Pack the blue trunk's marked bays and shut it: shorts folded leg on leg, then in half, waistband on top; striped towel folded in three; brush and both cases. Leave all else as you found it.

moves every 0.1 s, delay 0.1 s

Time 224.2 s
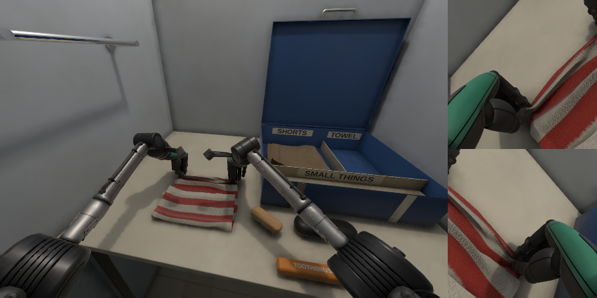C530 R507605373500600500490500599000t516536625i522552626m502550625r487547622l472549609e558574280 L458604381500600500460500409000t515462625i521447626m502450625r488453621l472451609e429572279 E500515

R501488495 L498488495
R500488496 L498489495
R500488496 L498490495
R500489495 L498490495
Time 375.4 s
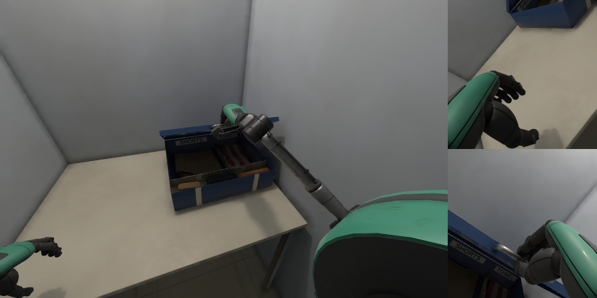C533 R502567393478575562473434570000t515537624i520549625m504549623r488551621l472550609e579586300 L389623295500599514497514401062t515492624i521415626m504414625r487414622l472412609e412598187 E468530

R504518489
R504518489498500502500
R504519489
R504518490498500501500
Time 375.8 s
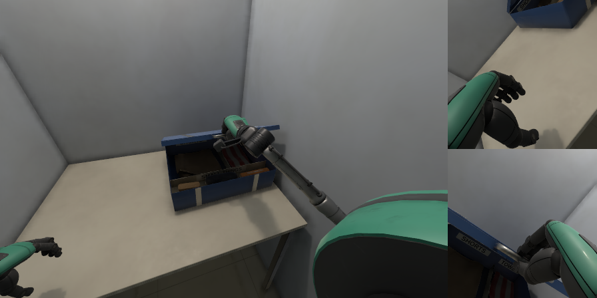C533 R503575389478576561473435571000t515537624i520549625m504549623r488551621l472550609e581589294 L389624295500599514497514401062t515492624i521415626m504414625r487414622l472412609e412598187 E468530

R504519490
R503516492498500501500
R502509495
hold
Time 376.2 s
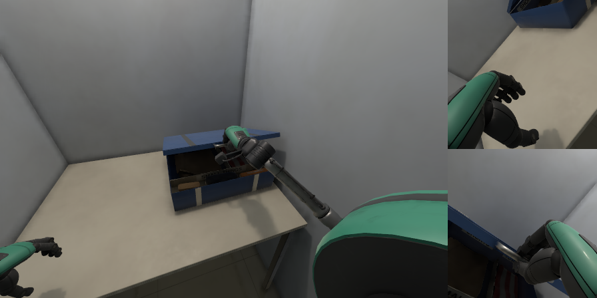C533 R504583386479577560472436571000t515537624i520549625m504549623r488551621l472550609e583592288 L389623295500599514496514401062t515492624i521415626m504414625r487414622l472412609e412598187 E468530

Rl500497499
Rr500499500
R501501498
R502509495
R503517493498500502500r500498499
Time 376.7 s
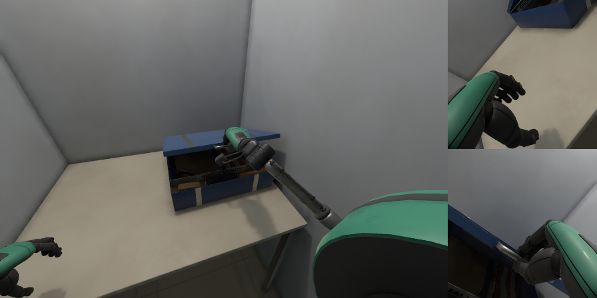C533 R505584385479577560472436572000t515537624i520549625m504549623r488551621l472550609e583592288 L389623295500599514496514401062t515492624i521415626m504414625r487414622l472412609e412598187 E468530

R503521492
R503522492498501501500e503505486
R503523492498501501500
R503522493
